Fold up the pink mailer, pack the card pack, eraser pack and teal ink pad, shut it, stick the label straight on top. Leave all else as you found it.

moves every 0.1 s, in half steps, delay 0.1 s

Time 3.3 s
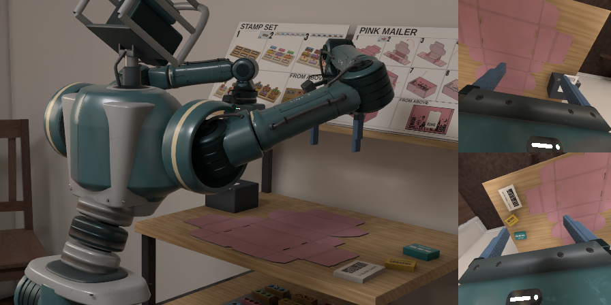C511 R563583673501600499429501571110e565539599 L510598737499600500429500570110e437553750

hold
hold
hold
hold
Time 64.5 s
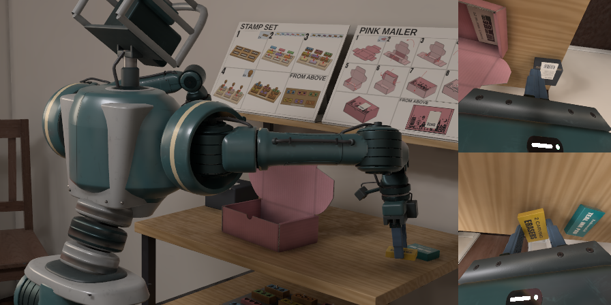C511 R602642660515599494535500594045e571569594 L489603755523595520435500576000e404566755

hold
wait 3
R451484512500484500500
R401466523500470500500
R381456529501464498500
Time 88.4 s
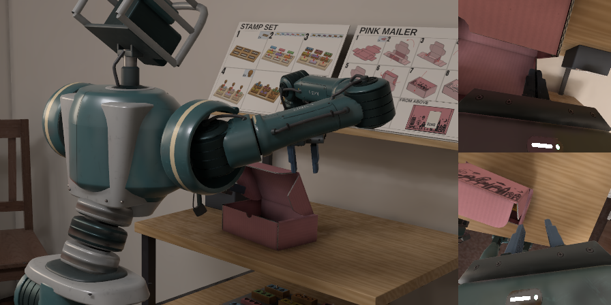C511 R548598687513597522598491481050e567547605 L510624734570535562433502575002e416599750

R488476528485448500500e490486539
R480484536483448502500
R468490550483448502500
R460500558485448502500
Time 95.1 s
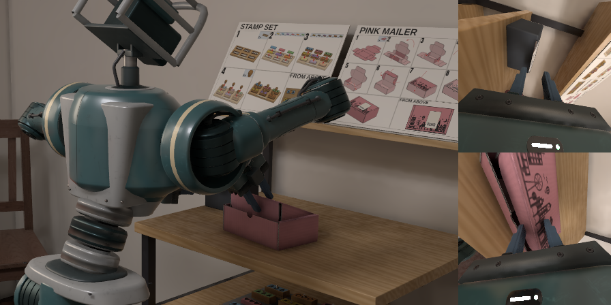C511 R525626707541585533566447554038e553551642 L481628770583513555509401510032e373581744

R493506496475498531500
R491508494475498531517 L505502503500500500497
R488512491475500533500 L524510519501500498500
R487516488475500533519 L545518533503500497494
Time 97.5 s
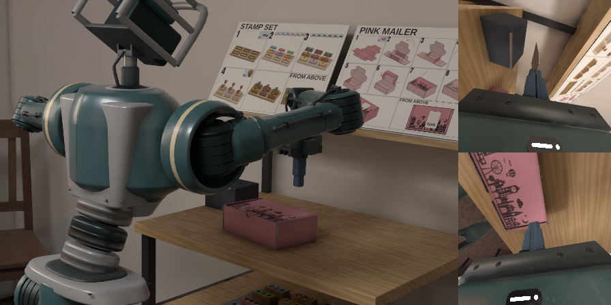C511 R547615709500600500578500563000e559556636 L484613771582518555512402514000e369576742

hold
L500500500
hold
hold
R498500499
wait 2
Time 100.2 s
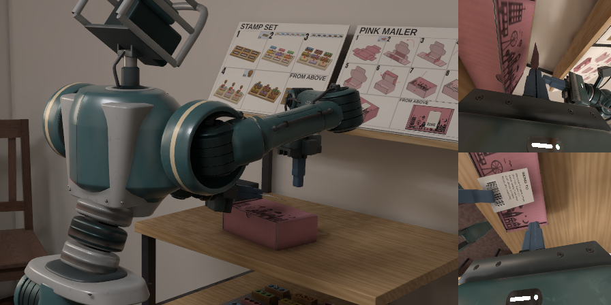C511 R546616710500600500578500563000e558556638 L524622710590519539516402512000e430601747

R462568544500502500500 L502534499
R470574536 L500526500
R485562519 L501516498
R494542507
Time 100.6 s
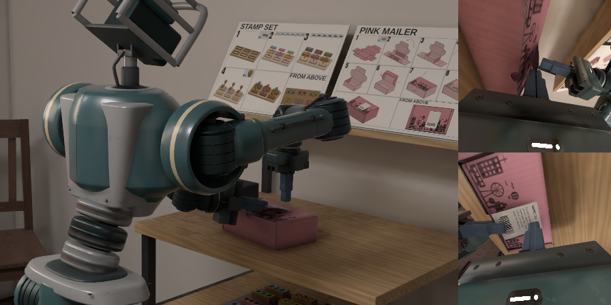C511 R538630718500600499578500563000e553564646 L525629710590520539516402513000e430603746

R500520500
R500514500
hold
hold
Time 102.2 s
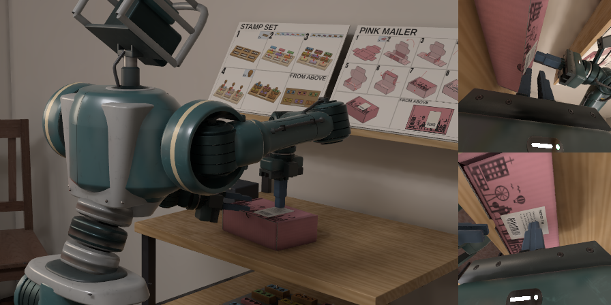C511 R533630714500600500578500562000e555563643 L512625708595520524518402510020e410593752

R497526497 L458488551500544500540
R500516500 L456488565500536500540
R500512500 L460488566498528499540
R499508498 L471494548499520502540
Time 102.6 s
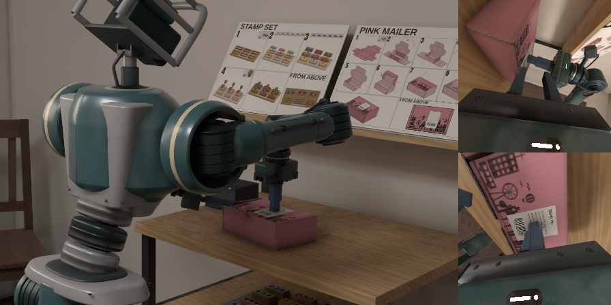C511 R532633714500600500578500562000e555564644 L503622720598519495519402504043e383582748

R499504498 L482498530501512502533
R497500497 L488496522500508500500
R497496497 L488498524500508500500
R497494497 L488498524500508500500
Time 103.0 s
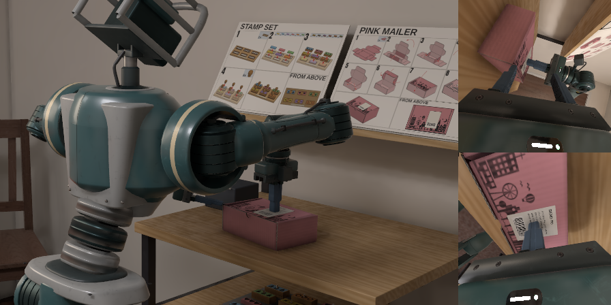C511 R532632713500600500578500562000e555564643 L499621727597520486520402503079e376582745

R499490498 L488496522500508500500
R499490498 L487496519500508500500
R495492497 L484496523500510500500
R485496488 L475494539500514500500
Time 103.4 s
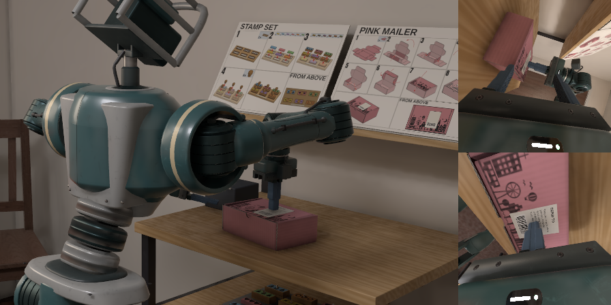C511 R531631713500600500578500562000e555563643 L496621732596520481521402501080e376576746

R475498479 L468490550500520500500
R473502478 L468492550499520502500
R483518487 L480498530499512502500
R495528497
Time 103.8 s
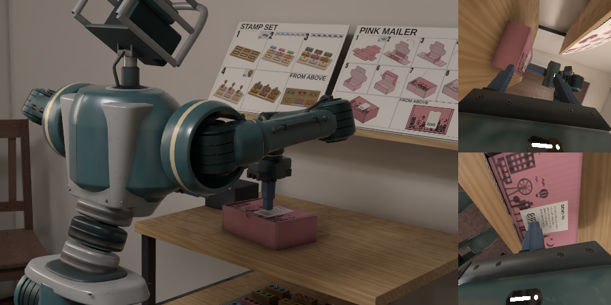C511 R526631709500600500578500562000e556562642 L489619742593520469521402498080e375570745

R500522500
hold
hold
hold
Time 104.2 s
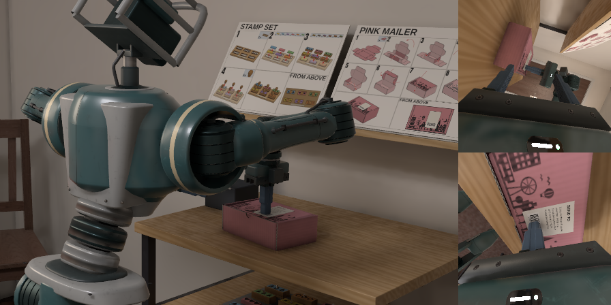C511 R526633709500600500578500562000e556563642 L489619742593520469521402498080e375570746

L502500501
R502502501500500500540
R506460493500500500540
R515418481500500500540
R535416453500500500540
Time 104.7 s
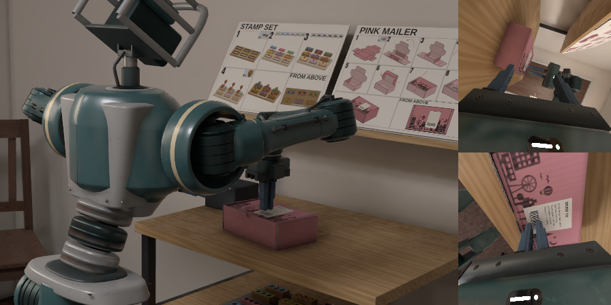C511 R528624707500600500578500562017e557559639 L489619743593520469521402498080e375570746

R554438427500500500540e538462417
R566454414500500500540e540472403
R567458412500500500540e535482398
R567458412498500499536e526486399
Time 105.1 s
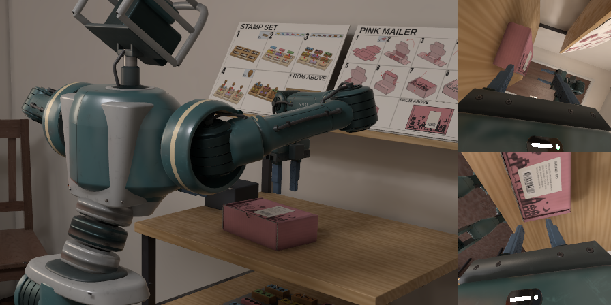C511 R541613689500600501578499562053e566552619 L489619742593520469521402498080e375570746

R560462423e517490411
R537478454e508494446
R510494486
hold
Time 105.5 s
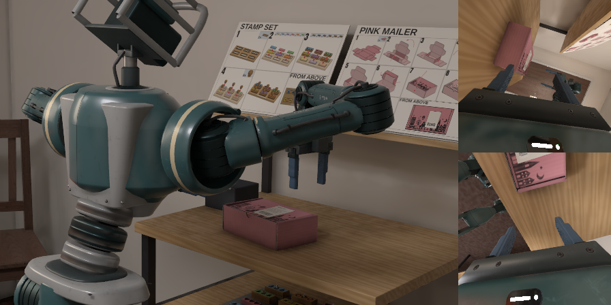C511 R549607679500600500578500562080e568551607 L489619742593520469521402498080e375570746

hold
hold
hold
hold
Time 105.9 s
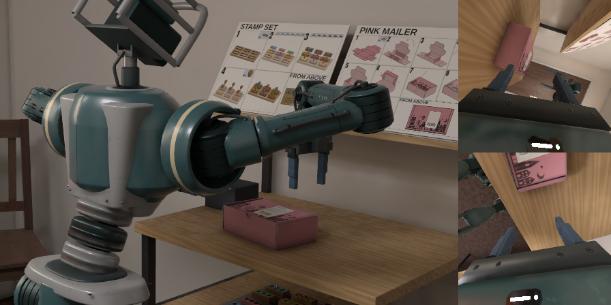C511 R548608679500600499578500562080e568551607 L489619742593520469521402498080e375570746

hold
hold
hold
hold
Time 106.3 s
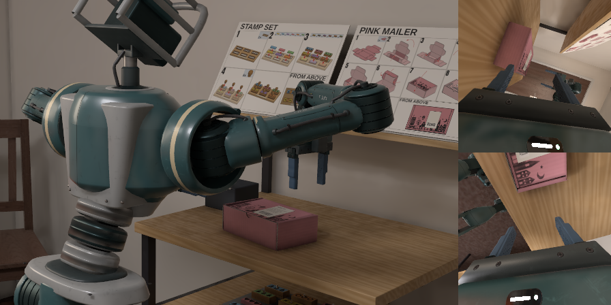C511 R548608679500600499578500562080e568551607 L489619742593520469521402498080e375570746

done
